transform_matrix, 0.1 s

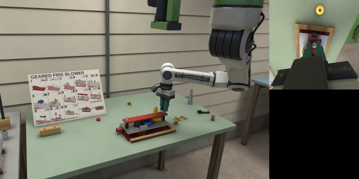R 744 -59 116, 0 0 -100, -95 -32 0, 15. Base. Camera -155 572 609, 85 -41 -33, -43 -90 4
matrix: 0.322 -0.947 -0.002 0.744 -0.947 -0.322 0.003 -0.059 -0.003 0.001 -1.000 0.116; gripper: 0.015
base: 0.000 0.000 0.000

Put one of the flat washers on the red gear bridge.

matrix: 0.322 -0.947 -0.003 0.743 -0.947 -0.322 0.002 -0.060 -0.003 0.002 -1.000 0.110; gripper: 0.013
